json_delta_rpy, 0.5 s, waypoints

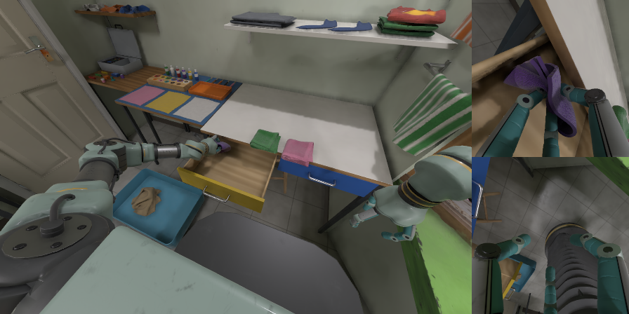R 393 -265 861, 0 0 -100, -100 0 0, 72, tips 0 -44 146, 38 22 147, -38 22 147. L 645 362 712, 80 -1 -59, 59 -1 80, 5, tips 0 21 147, 5 0 149, -5 -1 148. Base. Head 22 48. Camera 99 30 1321, 62 25 -75, 37 -93 0

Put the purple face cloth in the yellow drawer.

{"right": {"position": {"x": -0.1, "y": 0.2, "z": 0.1}, "rotation": {"roll": 0.0, "pitch": 0.1, "yaw": 0.0}, "grip": 0.51, "thumb": {"thumb_x": 0.0, "thumb_y": -0.1, "thumb_z": 0.0}, "index": {"index_x": 0.6, "index_y": 0.2, "index_z": -0.3}, "middle": {"middle_x": 0.1, "middle_y": -0.1, "middle_z": 0.1}}, "left": {"position": {"x": -17.7, "y": -3.6, "z": -25.4}, "rotation": {"roll": 0.0, "pitch": 4.2, "yaw": 0.0}, "grip": 0.15, "thumb": {"thumb_x": 0.0, "thumb_y": -20.2, "thumb_z": -10.2}, "index": {"index_x": -29.4, "index_y": 14.5, "index_z": -23.4}, "middle": {"middle_x": 29.6, "middle_y": 14.4, "middle_z": -23.4}}, "base": {"forward": -0.2, "left": 0.0, "turn_left": 0.0}, "head": {"pan": -0.1, "tilt": 0.0}}
